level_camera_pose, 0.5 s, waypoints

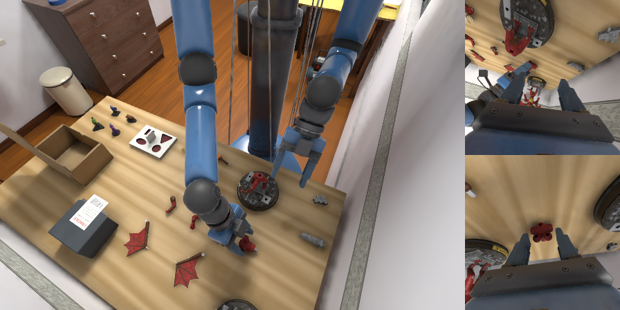R 1 646 157, 38 91 -19, 44 0 90, 52. L 125 531 289, -30 79 -54, 94 13 -33, 66. Base. Camera 687, -3 83 56, 100 4 0
R500662289538591481544500590052 L531633322470579446594513467066 B500500500

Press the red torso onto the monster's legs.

R500662289538591481544500590014
